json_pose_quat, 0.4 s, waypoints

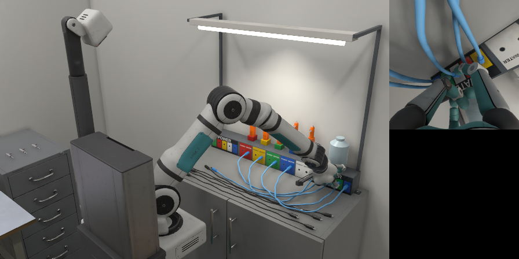R 733 -231 46, 66 5 -75, 74 5 67, 39, tips 0 28 100, 14 -6 144, 16 22 108, -16 22 108, -15 -5 145. Base. Camera -586 -856 875, 63 67 -39, 72 -70 -3
{"arm": {"position": [0.733, -0.231, 0.046], "rotation": [0.242, 0.639, 0.682, 0.262], "gripper": 0.039, "thumb": [0.000, 0.028, 0.100], "index": [0.014, -0.006, 0.144], "middle": [0.016, 0.022, 0.108], "ring": [-0.016, 0.022, 0.108], "little": [-0.015, -0.005, 0.145]}, "base": [0.000, 0.000, 0.000]}

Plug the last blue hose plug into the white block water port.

{"arm": {"position": [0.709, -0.212, 0.071], "rotation": [0.192, 0.631, 0.719, 0.220], "index": [0.016, -0.006, 0.144], "middle": [0.016, 0.022, 0.109], "little": [-0.028, -0.010, 0.147]}, "base": [0.001, 0.000, 0.001]}
